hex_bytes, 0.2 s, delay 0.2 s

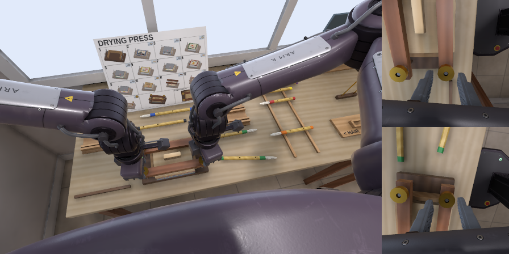R 40 558 224, 0 100 0, 40 0 -92, 39. L -152 560 184, 0 100 0, 9 0 -100, 39. Base. Head -12 59. Camera 1458, 0 86 51, 100 0 0

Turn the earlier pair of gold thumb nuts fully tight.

89175C7F97F880426AA4E8447627F87FB802266A4E800800800800800
